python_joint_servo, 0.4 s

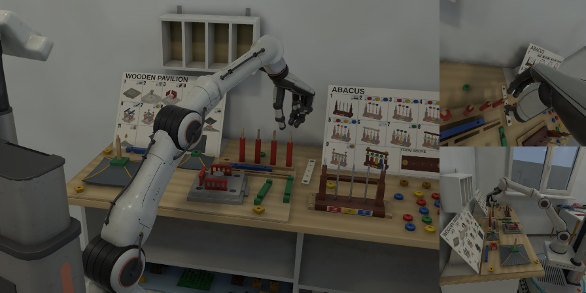R joints 7 35 43 -32 80 -7, 811 -112 185, -2 0 -100, 93 -37 -1, 31, tips 21 41 177, 34 92 178, 9 93 178, -14 57 93, -30 55 85. Torso joints 185. Base. Camera -636 -694 751, 79 46 -39, 51 -86 1
arm.servo_j([0.129, 0.611, 0.744, -0.566, 1.391, -0.128])
arm.gripper.move(0.031)
arm.move_thumb(0.021, 0.041, 0.177)
arm.move_index(0.034, 0.092, 0.178)
arm.move_middle(0.009, 0.093, 0.178)
arm.move_ring(-0.014, 0.057, 0.093)
arm.move_little(-0.030, 0.055, 0.085)
torso.move(0.185)
base.move(0.000, 0.000, 0.000)

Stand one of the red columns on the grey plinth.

arm.servo_j([0.143, 0.640, 0.712, -0.531, 1.366, -0.160])
arm.gripper.move(0.032)
arm.move_thumb(0.021, 0.040, 0.177)
arm.move_index(0.034, 0.093, 0.179)
